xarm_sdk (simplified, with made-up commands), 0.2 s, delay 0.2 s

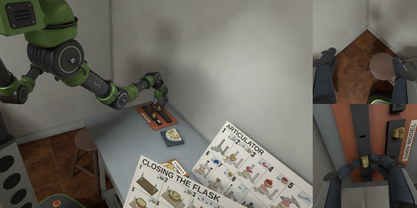R 742 -274 39, 0 0 -100, -86 50 1, 25, tips 0 -22 146, 12 20 147, -12 21 147. L 610 416 53, 57 20 -80, 21 -97 -9, 126, tips 0 75 145, 12 -74 147, -12 -74 147. Base. Camera -331 -768 849, 75 36 -56, 48 -87 9
right.set_servo_cartesian([741.5, -274.1, 39.5, 179.7, 0.0, -120.2])
right.set_gripper_position(171)
right.move_thumb(0.0, -22.0, 145.7)
right.move_index(11.5, 20.5, 147.1)
right.move_middle(-11.5, 20.6, 146.9)
left.set_servo_cartesian([610.4, 416.1, 52.8, -173.8, -36.7, 8.6])
left.set_gripper_position(850)
left.move_thumb(0.0, 75.2, 145.4)
left.move_index(11.5, -74.1, 146.5)
left.move_middle(-11.5, -74.1, 146.5)
base.move(0.0, 0.0, 0.0)

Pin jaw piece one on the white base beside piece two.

right.set_servo_cartesian([741.6, -273.8, 39.4, 179.7, 0.0, -120.2])
right.set_gripper_position(93)
right.move_thumb(0.0, -17.0, 145.7)
right.move_index(11.5, 14.5, 147.0)
right.move_middle(-11.5, 14.6, 146.9)
left.set_servo_cartesian([610.3, 416.1, 52.8, -173.7, -36.7, 8.6])
